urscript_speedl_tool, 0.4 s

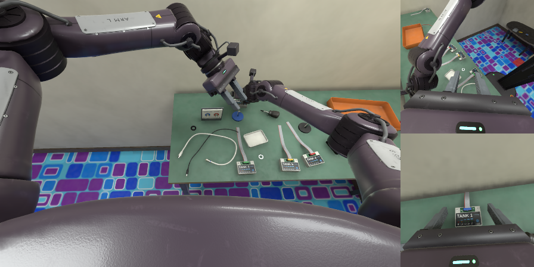R 213 648 593, 2 77 64, 100 0 -3, 96. L 123 411 347, 64 65 -41, -57 5 -82, 36. Base. Camera 1513, 0 87 49, 100 0 0

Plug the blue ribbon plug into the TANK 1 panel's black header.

speedl(in_tool([0.078, 0.001, -0.179, 0.00, 0.00, 0.00]), a=5) # right
rq_move(32) # right
speedl(in_tool([0.001, 0.000, 0.001, 0.00, 0.00, 0.00]), a=5) # left
rq_move(172) # left
set_base([0.000, 0.000, 0.000])
